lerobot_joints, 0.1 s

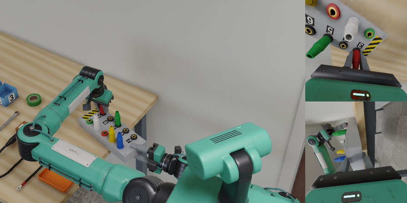R joints 52 -19 -89 66 -5 5 -33, 417 474 22, 1 100 -1, 0 -1 -100, 40. L joints -44 92 40 89 92 -72 -1, 527 667 66, 25 -1 -97, 3 100 0, 21. Torso joints 523. Camera -701 -144 1438, 66 32 -68, 43 -90 0
{"right_j1.pos": 52.3, "right_j2.pos": -18.6, "right_j3.pos": -89.2, "right_j4.pos": 66.1, "right_j5.pos": -4.8, "right_j6.pos": 4.6, "right_j7.pos": -33.3, "right_grip.pos": 36, "left_j1.pos": -44.0, "left_j2.pos": 92.3, "left_j3.pos": 40.5, "left_j4.pos": 89.0, "left_j5.pos": 92.1, "left_j6.pos": -71.7, "left_j7.pos": -1.4, "left_grip.pos": 19, "t1.pos": 522.7}

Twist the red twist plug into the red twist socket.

{"right_j1.pos": 52.0, "right_j2.pos": -18.5, "right_j3.pos": -88.8, "right_j4.pos": 66.1, "right_j5.pos": -5.1, "right_j6.pos": 5.0, "right_j7.pos": -33.7, "right_grip.pos": 27, "left_j1.pos": -43.3, "left_j2.pos": 92.6, "left_j3.pos": 39.5, "left_j4.pos": 90.9, "left_j5.pos": 87.7, "left_j6.pos": -72.0, "left_j7.pos": 16.4, "left_grip.pos": 0, "t1.pos": 522.9}
